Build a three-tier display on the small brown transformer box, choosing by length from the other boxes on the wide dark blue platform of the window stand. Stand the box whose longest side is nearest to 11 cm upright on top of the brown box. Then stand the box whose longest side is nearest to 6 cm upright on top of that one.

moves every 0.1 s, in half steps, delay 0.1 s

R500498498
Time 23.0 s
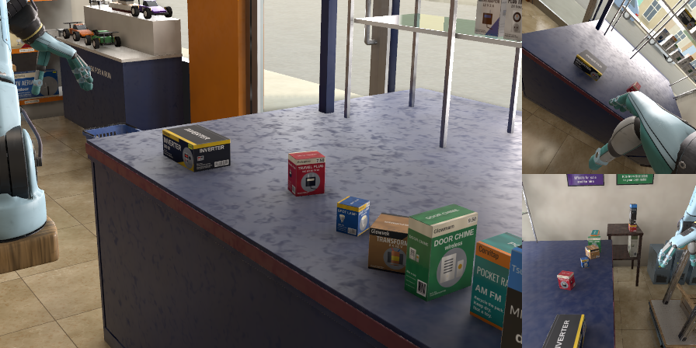C519 R382593686500600500583500555096t515488623i521606624m504606625r487607622l472604602e377503582

R508500499
R522502501498502500500
R551506507496504500500
R581510513490504501500
R609514517484498503500
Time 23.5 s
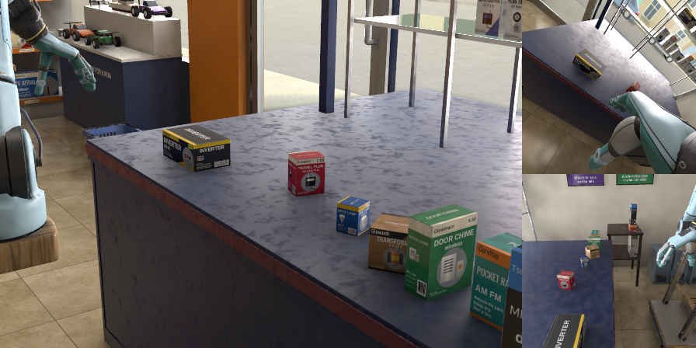C519 R385594686500600499584501555096t515488623i521606624m504606625r487607622l472604602e378503582

R630518521478490505500
R642520522472480508500
R648522524471472510500
R650522524473466512500
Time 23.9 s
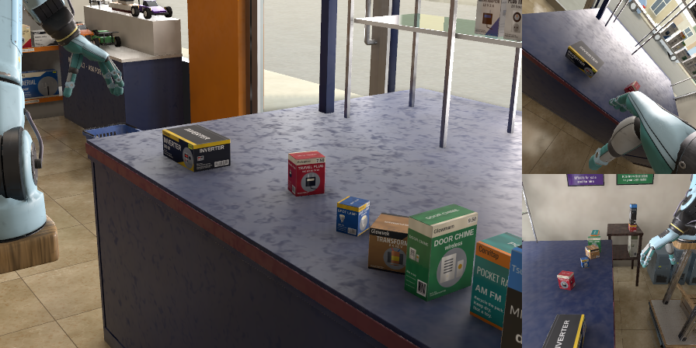C519 R403596689498599489582508557096t515488623i521606624m504606625r487607622l472604602e387506588

R650524522477462514500
R648522522481458513500
R648524520483456513500
R648524520487454513500
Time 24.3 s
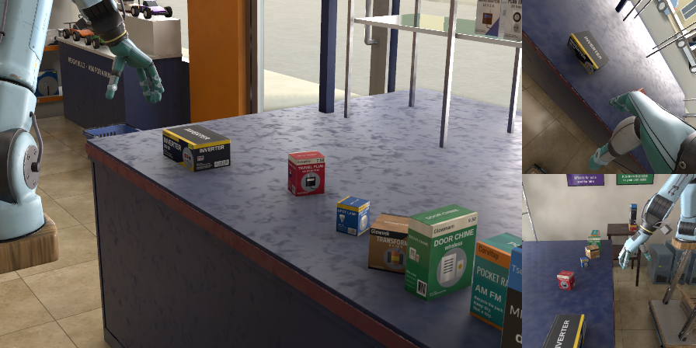C519 R428601693495596473566523571096t515488623i521606624m504606625r487607622l472604602e407513596

R648524520493452513500
R646524520497450512500
R644524518501450510500
R641526516505450508500
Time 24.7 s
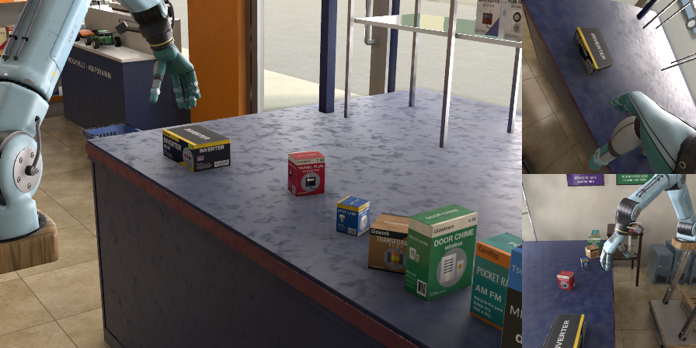C519 R451605696497594467545531584096t515488623i521606624m504606625r487607622l472604602e425521599

R639526515508450505500
R637526515512450503500
R633526515516450501500
R629528513518452497500
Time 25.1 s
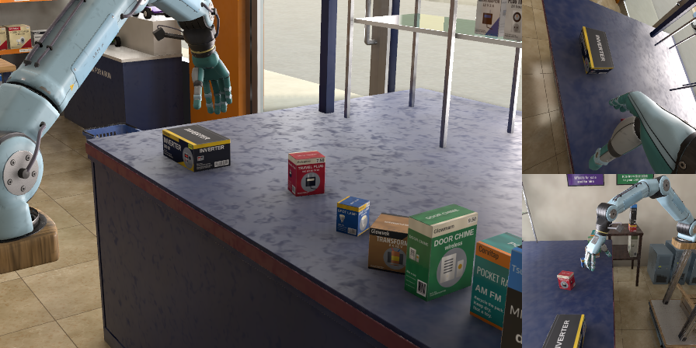C519 R470608699501595469523530593096t515488623i521606624m504606625r487607622l472604602e439528600

R627530511520452495500
R623530512522454493500
R623532512523454490500
R621534510523456486500
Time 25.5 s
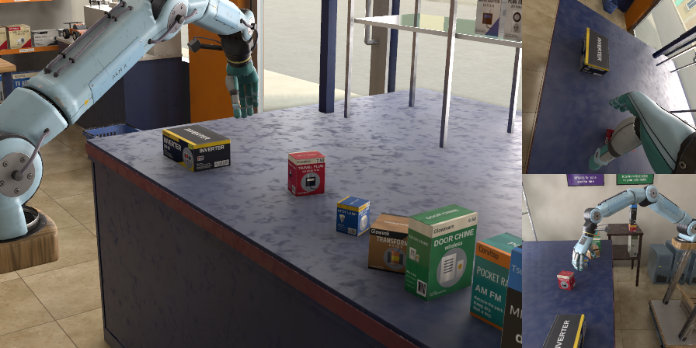C519 R492614702511598481496519598096t515488623i521606624m504606625r487607622l472604602e457542598

R619538510525458484500
R619544510527464482500
R621552510527470482500
R613558508523478482500
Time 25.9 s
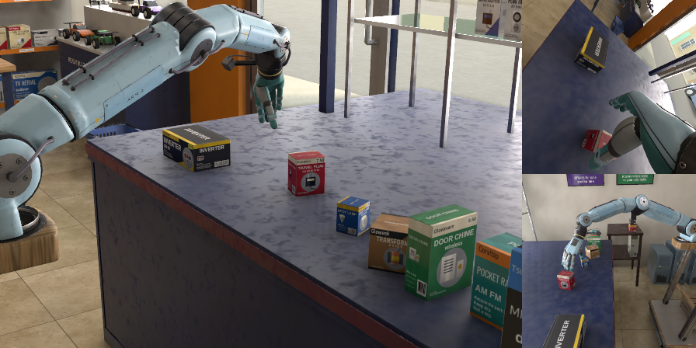C519 R509619704519598495477509597096t515488623i521606624m504606625r487607622l472604602e466553596

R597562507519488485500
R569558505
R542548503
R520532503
